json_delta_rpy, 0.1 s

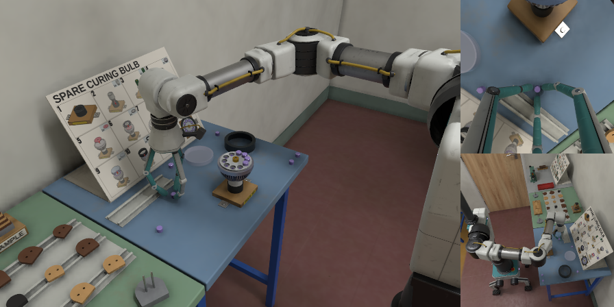R 622 8 20, 0 0 -100, -23 97 0, 23, tips 0 -18 200, 15 9 200, -16 9 200. Base. Camera 100 528 644, 45 -69 -57, -83 -55 0

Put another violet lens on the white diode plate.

{"arm": {"grip": 0.08}}
